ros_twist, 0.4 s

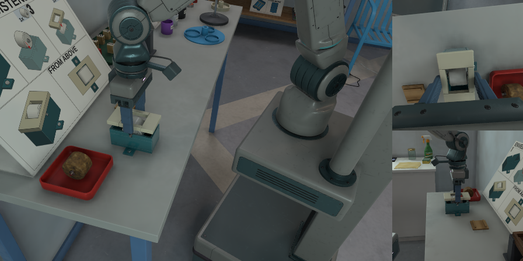R 369 374 71, 0 0 -100, -29 96 0, 59. Camera 10 794 515, 33 -68 -65, -86 -50 9

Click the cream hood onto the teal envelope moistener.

twist: {linear: {x: 0.000, y: 0.002, z: -0.022}, angular: {x: 0.00, y: 0.00, z: 0.00}}
gripper: {position: 0.049}
